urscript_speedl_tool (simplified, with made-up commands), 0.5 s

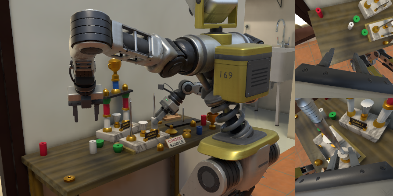R 26 443 1379, -69 71 -13, -19 0 98, 27. L -214 326 1063, -9 91 41, 97 0 23, 56. Base. Camera 532, 0 24 97, 100 1 0

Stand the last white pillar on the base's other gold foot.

right: speedl(in_tool([0.010, 0.000, -0.027, 0.00, 0.00, 0.00]), a=5)
right: rq_move(163)
left: speedl(in_tool([0.017, -0.007, 0.017, -0.01, 0.02, 0.03]), a=5)
left: rq_move(124)
set_base([0.000, 0.000, 0.000])
